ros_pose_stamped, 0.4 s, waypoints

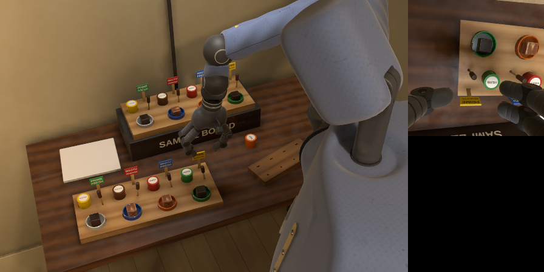R 480 -603 162, 16 4 -99, 82 56 15, 58, tips 0 -41 167, 15 39 168, -15 40 168. Base. Camera 110 559 1298, 23 -71 -66, -96 -27 -4
pose: {position: {x: 0.4805, y: -0.6030, z: 0.1615}, orientation: {x: 0.468, y: 0.880, z: 0.056, w: 0.059}}
gripper: {position: 0.0580}
thumb: {thumb_x: 0.0000, thumb_y: -0.0407, thumb_z: 0.1667}
index: {index_x: 0.0152, index_y: 0.0393, index_z: 0.1681}
middle: {middle_x: -0.0152, middle_y: 0.0402, middle_z: 0.1684}
base: {forward: 0.0000, left: 0.0000, turn_left: 0.000}

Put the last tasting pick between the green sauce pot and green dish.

pose: {position: {x: 0.4566, y: -0.5675, z: 0.2328}, orientation: {x: 0.472, y: 0.881, z: 0.012, w: 0.018}}
gripper: {position: 0.0597}
thumb: {thumb_x: 0.0000, thumb_y: -0.0415, thumb_z: 0.1669}
index: {index_x: 0.0152, index_y: 0.0404, index_z: 0.1689}
middle: {middle_x: -0.0152, middle_y: 0.0406, middle_z: 0.1685}
